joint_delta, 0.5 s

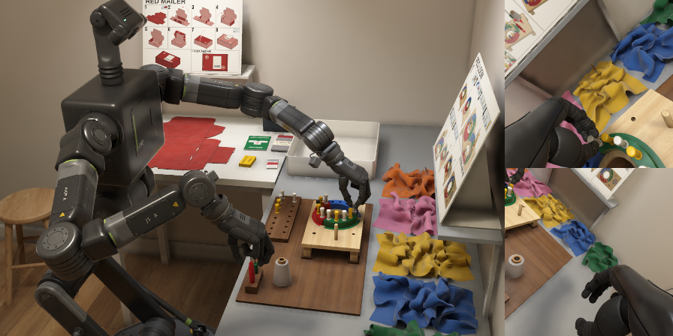R joints 34 67 -22 114 64 -75 22, 456 -351 210, 0 0 -100, 98 18 0, 30, tips 15 24 124, 23 69 126, 6 69 125, -10 40 66, -21 39 59. L joints 76 20 -83 66 48 -58 47, 653 86 120, 3 2 -100, -99 13 -3, 3, tips 15 -38 124, 24 -55 125, 7 -57 125, -10 -42 56, -22 -42 51. Torso joints 332. Base. Camera 767 -1459 1039, -23 86 -46, 97 23 -5

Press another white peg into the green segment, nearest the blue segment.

R502499499499500499499499t500500500m500499500r500500500l499500500 L490499498495493508502497t502479492i498509497m499511495r500500500l500500500 B500500500
